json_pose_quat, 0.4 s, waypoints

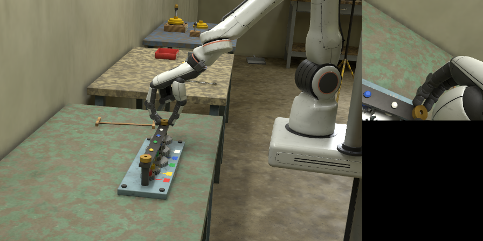R 513 205 102, 3 1 -100, 100 -9 3, 19, tips 18 48 175, 34 87 177, 9 91 178, -15 61 79, -31 60 72. Base. Camera 144 1722 628, 19 -93 -32, -97 -22 5
{"arm": {"position": [0.513, 0.205, 0.102], "rotation": [0.004, 0.737, 0.676, 0.014], "gripper": 0.019, "thumb": [0.018, 0.048, 0.175], "index": [0.034, 0.087, 0.177], "middle": [0.009, 0.091, 0.178], "ring": [-0.015, 0.061, 0.079], "little": [-0.031, 0.060, 0.072]}, "base": [0.000, 0.000, 0.000]}

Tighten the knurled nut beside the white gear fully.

{"arm": {"position": [0.511, 0.207, 0.102], "rotation": [0.004, 0.811, 0.585, 0.010], "gripper": 0.003, "thumb": [0.029, 0.071, 0.167], "index": [0.032, 0.077, 0.173], "middle": [0.008, 0.074, 0.171], "little": [-0.030, 0.059, 0.073]}}
